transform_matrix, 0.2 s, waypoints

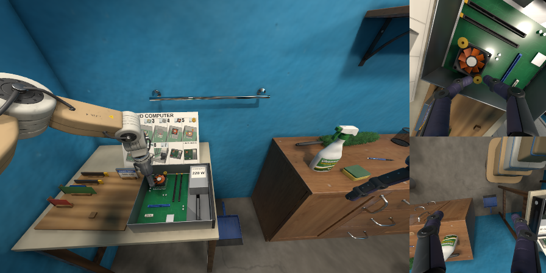R 299 -365 1109, 0 0 -100, 0 100 0, 126, tips 0 -74 146, 0 74 147. L 442 287 859, 0 0 -100, -80 -61 0, 19, tips 0 18 146, 0 -17 147. Base. Camera 107 9 1388, 79 9 -61, 11 -99 0
right matrix: -1.000 0.000 -0.002 0.299 0.000 1.000 -0.001 -0.365 0.002 -0.001 -1.000 1.109; gripper: 0.126; thumb: 0.000 -0.074 0.146; index: 0.000 0.074 0.147
left matrix: 0.605 -0.796 0.000 0.442 -0.796 -0.605 0.002 0.287 -0.002 -0.001 -1.000 0.859; gripper: 0.019; thumb: 0.000 0.018 0.146; index: 0.000 -0.017 0.147
base: 0.000 0.000 0.000

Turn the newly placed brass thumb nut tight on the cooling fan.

right matrix: -1.000 0.000 0.000 0.300 0.000 1.000 -0.001 -0.365 0.000 -0.001 -1.000 1.109
left matrix: 0.813 -0.583 0.000 0.442 -0.583 -0.813 -0.002 0.286 0.001 0.002 -1.000 0.859; gripper: 0.021; index: 0.000 -0.019 0.147
